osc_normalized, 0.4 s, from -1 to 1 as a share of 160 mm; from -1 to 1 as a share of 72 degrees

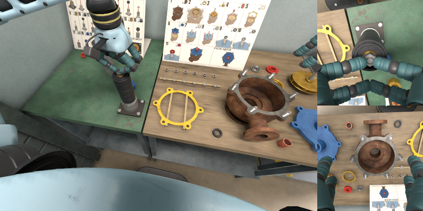R 402 -299 1120, 0 0 -100, 0 100 0, 112, tips 19 -66 131, 19 66 131, -19 66 131, -19 -66 131. L 389 184 1014, -1 0 -100, 14 99 0, 6, tips 19 11 109, 19 -12 109, -19 -5 107, -19 5 107. Base. Camera 120 15 1288, 52 11 -85, 21 -98 0

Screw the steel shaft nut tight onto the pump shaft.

[0.000, 0.000, 0.000, 0.000, 0.000, 0.000, -1.00, 0.000, 0.000, 0.000, 0.000, 0.000, 0.000, 0.000, 0.000, 0.000, 0.000, 0.000, 0.000, -0.074, -0.068, -0.002, -0.006, -0.004, -0.702, 1.00, 0.000, 0.000, 0.000, 0.000, 0.000, 0.000, 0.000, 0.000, 0.000, 0.000, 0.000, 0.000, 0.000, 0.000, 0.000]
